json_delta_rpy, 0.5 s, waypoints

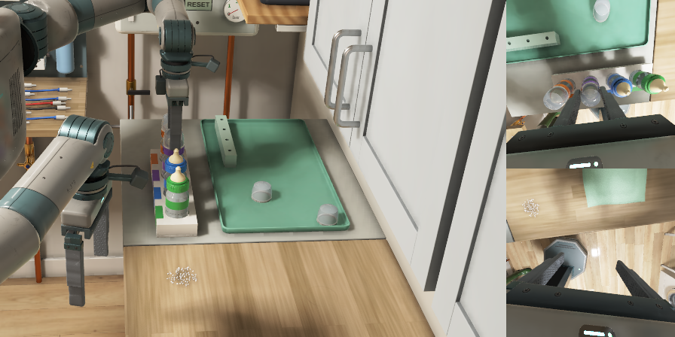R 375 -281 183, 0 0 -100, 0 -100 0, 128. L 401 309 136, 0 0 -100, 29 -96 0, 48. Base. Camera 716 -1343 1052, -6 86 -51, 99 12 8

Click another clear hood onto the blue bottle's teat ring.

{"right": {"position": {"x": 0.0, "y": 0.0, "z": -0.3}, "rotation": {"roll": 0.0, "pitch": 0.1, "yaw": 0.0}}, "left": {"position": {"x": -0.1, "y": 0.3, "z": 19.4}, "rotation": {"roll": 0.0, "pitch": 0.1, "yaw": 0.0}, "grip": 0.48}, "base": {"forward": -0.1, "left": -0.2, "turn_left": 0.0}}
